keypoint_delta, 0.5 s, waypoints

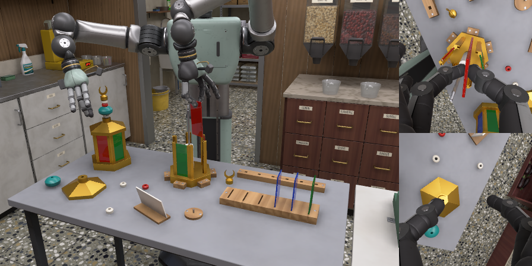R -383 354 1139, 32 90 -29, 13 -35 -93, 53, tips 0 -36 145, 23 103 129, 0 35 147, -23 103 129. L -14 329 1151, 17 98 2, -71 14 -69, 0, tips 0 10 144, 23 -77 145, 0 -5 146, -23 -77 145. Base. Camera 1489, -1 36 93, 100 2 0

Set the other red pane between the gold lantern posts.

R500500500500502504501498496t500500500i500500500m500500500r500500500 L414512574487501488498501464t500480490i500500500m500530481r500500500 B500500500
